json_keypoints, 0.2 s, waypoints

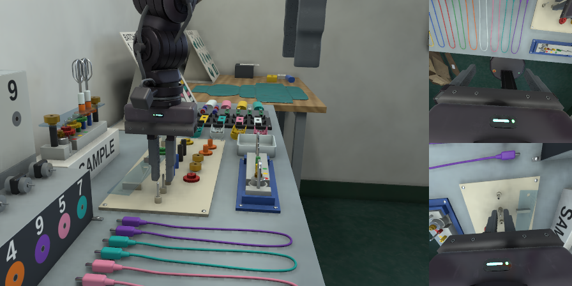R 552 -67 843, 0 0 -100, 100 -1 0, 13. L 366 132 1063, 0 0 -100, 0 -100 0, 110. Base. Camera 416 529 1082, 8 -95 -29, -100 -9 2
{"right": {"points": [551.9, -66.7, 962.8, 535.1, -66.6, 842.8, 568.4, -66.8, 842.8]}, "left": {"points": [366.3, 131.5, 1183.3, 366.1, 66.5, 1063.3, 366.1, 196.5, 1063.3]}, "base": [0.0, 0.0, 0.000]}

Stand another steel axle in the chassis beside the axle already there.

{"right": {"points": [551.3, -67.1, 962.9, 541.9, -67.2, 842.9, 562.2, -67.3, 843.0]}, "left": {"points": [366.6, 131.2, 1183.3, 366.3, 66.4, 1063.2, 366.3, 196.4, 1063.4]}, "base": [-0.1, -0.1, 0.000]}
